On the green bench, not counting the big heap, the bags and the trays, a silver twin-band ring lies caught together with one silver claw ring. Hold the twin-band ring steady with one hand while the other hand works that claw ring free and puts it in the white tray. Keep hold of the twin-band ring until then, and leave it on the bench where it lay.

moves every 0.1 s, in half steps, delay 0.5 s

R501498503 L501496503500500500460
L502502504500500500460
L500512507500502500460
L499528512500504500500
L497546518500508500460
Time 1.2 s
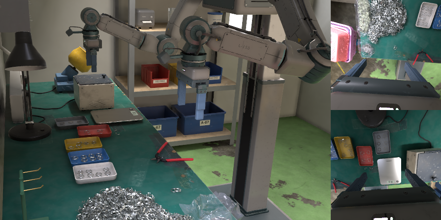C520 R423604665500600500465500594110e502582694 L519592504500600500465500594110e605558521

L496564524500510500460
L493582527499510502472
L492594529499510502500
L493600531500510500500
L492600533500512500500
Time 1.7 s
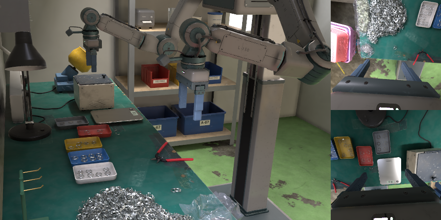C520 R423604665500600500465500594110e502582694 L518595505500600500466500594080e605559523

L492600533498512499500
L492598533497510501500
L492598533499510502500
L493598531499510502500
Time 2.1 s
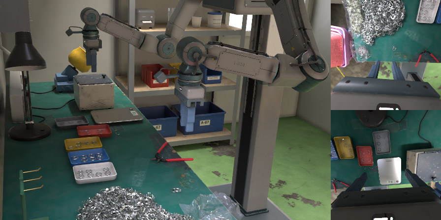C520 R423604665500600500465500594110e502582694 L517609509500600500472500596034e604568532

L493600531500510500500
L492592529500510500500
L493582527500512500500
L495566521499510502500
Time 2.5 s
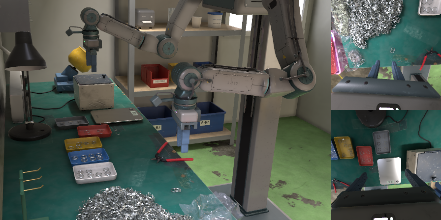C520 R423604665500600500465500594110e502582694 L515627515500600500479500598034e601578544

L496552517
L498536513499504502500
L499522509
L501512506
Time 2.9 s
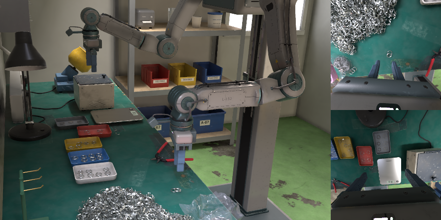C520 R423604665500600500465500594110e502582694 L514645520500600500485500599034e597584555

hold
hold
hold
hold
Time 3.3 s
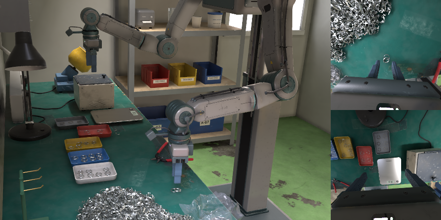C520 R423604665500600500465500594110e502582694 L513656523500600500490500599034e595587560

hold
L502494501
hold
hold
L502496504
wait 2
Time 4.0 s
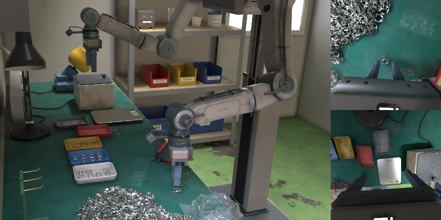C520 R423604665500600500465500594110e502582694 L513658523500600500490500600034e594587561

hold
L500498500
L498502499
L497506501
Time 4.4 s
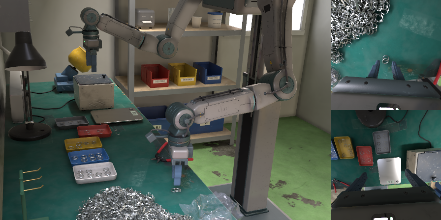C520 R423604665500600500465500594110e502582694 L513658524500600500490500600034e594587561

L497508501
L499510502499502497500
L497510501
L499510502500502500500
L499508502500502500500
L499508502
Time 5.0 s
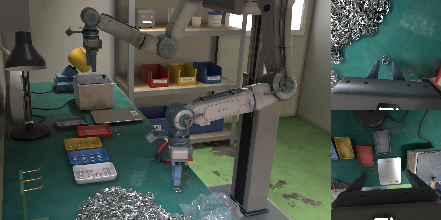C520 R423604665500600500465500594110e502582694 L513658523499600500490500600034e594587561

L496508502500502500500
L499510502
L499508502
L500508500
